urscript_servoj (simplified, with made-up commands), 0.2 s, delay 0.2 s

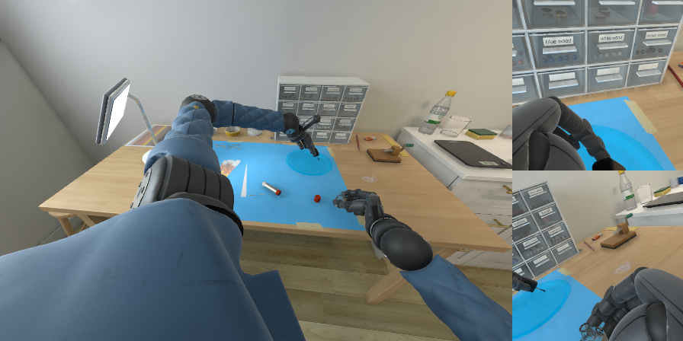R joints 83 -13 -92 70 -151 30 -64, 515 338 75, -21 81 -54, 97 25 0, 26, tips 18 25 124, 25 68 125, 6 67 125, -13 42 59. L joints -26 93 25 92 60 -39 103, 586 615 70, 50 -33 -80, -39 -91 13, 7, tips 18 -29 124, 25 -61 125, 6 -44 67, -13 -41 60. Torso joints 201. Camera 152 85 472, 24 74 -62, 95 -31 0
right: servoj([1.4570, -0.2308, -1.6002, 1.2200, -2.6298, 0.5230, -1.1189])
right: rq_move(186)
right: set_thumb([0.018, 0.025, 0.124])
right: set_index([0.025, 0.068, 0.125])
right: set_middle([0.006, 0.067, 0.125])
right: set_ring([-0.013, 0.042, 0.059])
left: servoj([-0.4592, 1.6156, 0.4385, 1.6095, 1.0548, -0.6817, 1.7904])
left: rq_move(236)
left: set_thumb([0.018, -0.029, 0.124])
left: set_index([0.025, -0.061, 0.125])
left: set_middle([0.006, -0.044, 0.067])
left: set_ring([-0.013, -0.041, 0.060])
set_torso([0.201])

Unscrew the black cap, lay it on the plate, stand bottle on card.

right: servoj([1.4610, -0.2283, -1.6008, 1.2232, -2.6242, 0.5238, -1.1208])
right: rq_move(226)
right: set_thumb([0.019, 0.031, 0.123])
right: set_index([0.025, 0.064, 0.124])
right: set_middle([0.006, 0.065, 0.124])
right: set_ring([-0.013, 0.042, 0.060])
left: servoj([-0.5643, 1.6559, 0.4222, 1.5788, 0.9942, -0.5663, 1.9005])
left: rq_move(255)
left: set_thumb([0.018, -0.033, 0.123])
left: set_index([0.024, -0.057, 0.123])
left: set_middle([0.006, -0.045, 0.066])
set_torso([0.200])
